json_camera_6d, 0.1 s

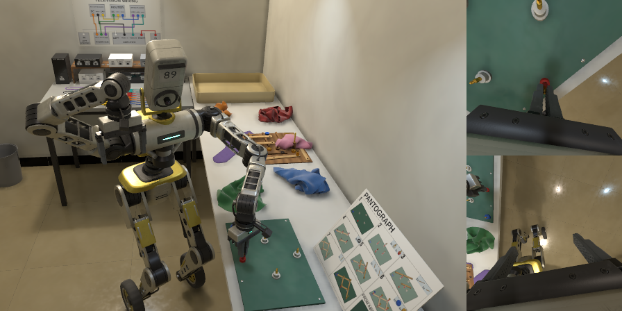R -322 -5 1114, -5 86 51, -81 27 -53, 110. L 33 335 1311, -5 86 51, -73 32 -60, 7. Base. Camera 999, 5 -86 -51
{"right": {"position": [-0.322, -0.005, 1.114], "rotation": [0.589, 0.435, -0.681, -0.806, 0.267, -0.528], "gripper": 0.110}, "left": {"position": [0.033, 0.335, 1.311], "rotation": [0.679, 0.399, -0.616, -0.732, 0.316, -0.603], "gripper": 0.007}, "base": [0.000, 0.000, 0.000]}

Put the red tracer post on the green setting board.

{"right": {"position": [-0.322, -0.005, 1.114], "rotation": [0.589, 0.435, -0.681, -0.806, 0.267, -0.528], "gripper": 0.110}, "left": {"position": [0.033, 0.339, 1.314], "rotation": [0.679, 0.399, -0.616, -0.733, 0.315, -0.604], "gripper": 0.000}, "base": [0.000, 0.000, 0.000]}
